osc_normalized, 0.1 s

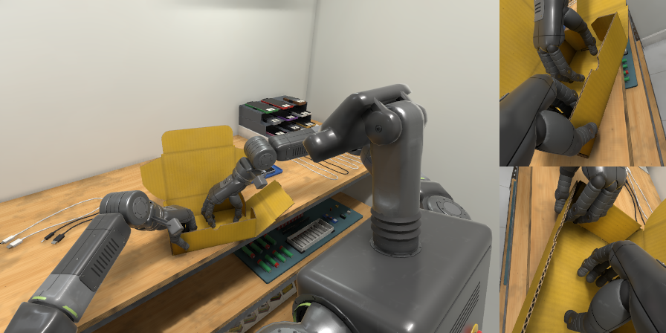R 518 -7 849, -2 -3 -100, 52 85 -4, 48, tips 15 15 124, 21 79 125, 4 78 125, -13 79 122, -27 81 109. L 505 124 853, 0 -15 -99, -35 93 -14, 1, tips 21 -41 123, 22 -58 125, 4 -55 122, -12 -57 120, -25 -64 109. Base. Camera -29 392 1384, 66 -59 -47, -66 -75 3

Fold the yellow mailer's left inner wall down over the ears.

[-0.002, 0.002, -0.038, 0.006, -0.001, -0.004, 0.01, 0.000, 0.000, 0.000, 0.000, 0.000, 0.000, 0.000, 0.000, 0.000, 0.000, 0.000, 0.000, 0.000, 0.000, 0.000, 0.000, 0.000, 0.000, 0.000, 0.000, 0.000, 0.99, 0.000, 0.000, 0.000, 0.000, 0.000, 0.000, 0.000, 0.000, 0.000, 0.000, 0.000, 0.000, 0.000, 0.000, 0.000, 0.000, 0.000, 0.000]
